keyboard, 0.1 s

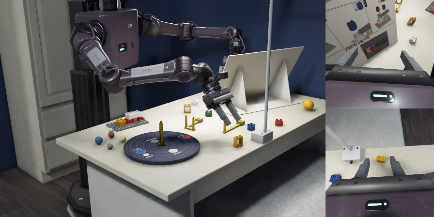R 238 508 1397, 49 72 -49, -70 -1 -71, 51. L 330 492 1970, -22 57 -79, -96 0 27, 110. Base. Camera 604, -1 31 95, 100 3 0

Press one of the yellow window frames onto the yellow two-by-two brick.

R> f1 s1
